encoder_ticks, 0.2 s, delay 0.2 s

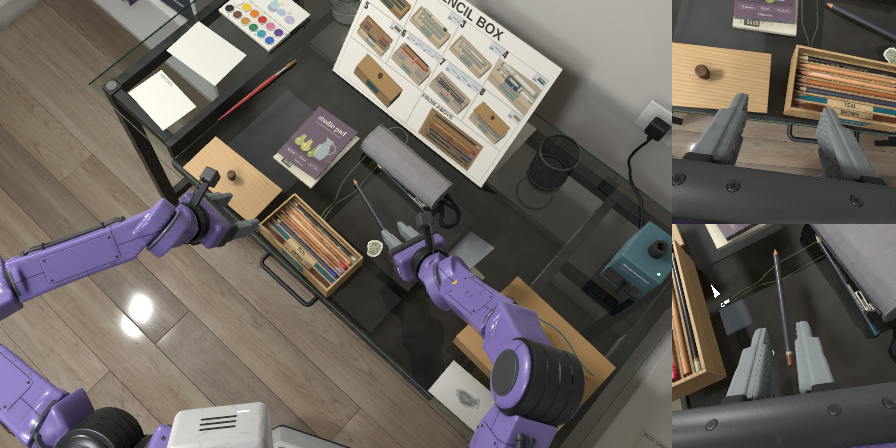R joints 129 8 19 101 121 -19 26, 604 -48 806, 53 55 -64, 72 -69 0, 24. L joints 120 77 58 126 62 54 13, 524 237 879, 57 -30 -76, -46 -89 0, 63. Torso joints 626. Base. Camera 98 -81 2058, 36 11 -93, 31 -95 1
3512,2135,2264,3199,3428,1834,2339,24,3415,2923,2703,3480,2758,2664,2191,63,626,0,0,2048

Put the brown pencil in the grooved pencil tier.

3427,2091,2272,3110,3452,1828,2330,22,3415,2923,2703,3481,2757,2665,2192,63,626,0,0,2048
